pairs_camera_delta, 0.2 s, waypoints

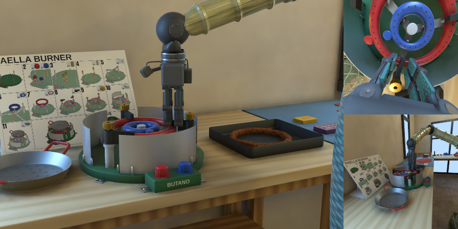R 5 7 1256, 1 97 24, 8 -24 97, 31. Base. Camera 406, 0 -97 -24

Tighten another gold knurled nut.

position x=+13 y=-10 z=-5 rotation rx=+0.0 ry=-0.2 rz=+0.1 grip=-1 | base forward=+0 left=+0 turn_left=+0.0
